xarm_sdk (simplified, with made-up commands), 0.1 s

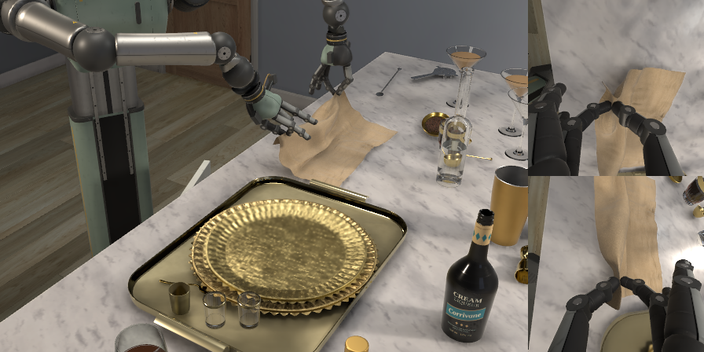R 466 332 106, -2 56 -83, 78 53 34, 0, tips 0 -4 145, 23 88 141, 0 13 147, -23 78 145. L 302 613 109, 9 4 -100, 85 52 10, 0, tips 0 3 143, 23 -78 145, 0 -13 146, -23 -78 145. Camera 1801 -417 861, -77 40 -50, 46 89 0
right.set_servo_cartesian([466.5, 332.2, 105.9, 157.9, -26.9, 134.5])
right.set_gripper_position(0)
right.move_thumb(0.0, -3.9, 144.7)
right.move_index(23.0, 88.2, 140.6)
right.move_middle(0.0, 13.4, 146.8)
right.move_ring(-23.0, 77.9, 145.4)
left.set_servo_cartesian([301.9, 612.6, 109.3, 174.4, 0.5, 121.8])
left.set_gripper_position(0)
left.move_thumb(0.0, 2.6, 143.5)
left.move_index(23.0, -77.7, 145.0)
left.move_middle(0.0, -13.0, 145.9)
left.move_ring(-23.0, -77.8, 144.7)

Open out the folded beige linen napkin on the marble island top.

right.set_servo_cartesian([440.2, 316.6, 81.6, 164.9, -27.4, 131.3])
right.move_thumb(0.0, 6.1, 139.6)
right.move_index(23.0, 88.1, 140.5)
right.move_middle(0.0, -2.6, 139.8)
right.move_ring(-23.0, 76.9, 145.3)
left.set_servo_cartesian([275.1, 596.9, 84.2, 176.0, 0.4, 121.8])
left.move_thumb(0.0, -15.7, 132.8)
left.move_index(23.0, -78.3, 145.0)
left.move_middle(0.0, 17.8, 128.9)
left.move_ring(-23.0, -77.5, 144.9)
